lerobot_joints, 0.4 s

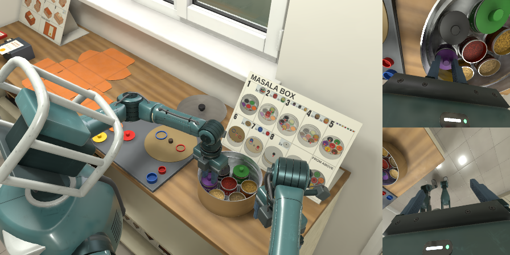R joints 115 49 -92 98 -71 105 -129, 442 -238 290, 0 0 -100, 0 -100 0, 110. L joints 72 32 -75 94 75 -95 80, 484 132 59, 1 0 -100, 37 -93 0, 28. Torso joints 398. Base. Camera 86 -553 1035, 31 65 -69, 90 -43 0
{"right_j1.pos": 115.3, "right_j2.pos": 49.3, "right_j3.pos": -91.6, "right_j4.pos": 98.3, "right_j5.pos": -70.7, "right_j6.pos": 104.7, "right_j7.pos": -128.6, "right_grip.pos": 100, "left_j1.pos": 71.9, "left_j2.pos": 32.2, "left_j3.pos": -75.3, "left_j4.pos": 93.5, "left_j5.pos": 74.8, "left_j6.pos": -95.4, "left_j7.pos": 80.4, "left_grip.pos": 25, "t1.pos": 397.8, "forward.pos": 0.0, "left.pos": 0.0, "turn_left.pos": 0.0}

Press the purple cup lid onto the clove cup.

{"right_j1.pos": 115.2, "right_j2.pos": 49.3, "right_j3.pos": -91.6, "right_j4.pos": 98.4, "right_j5.pos": -70.8, "right_j6.pos": 104.7, "right_j7.pos": -128.6, "right_grip.pos": 100, "left_j1.pos": 76.5, "left_j2.pos": 32.4, "left_j3.pos": -71.8, "left_j4.pos": 94.9, "left_j5.pos": 79.2, "left_j6.pos": -101.4, "left_j7.pos": 81.4, "left_grip.pos": 25, "t1.pos": 397.9, "forward.pos": 0.0, "left.pos": 0.0, "turn_left.pos": 0.0}
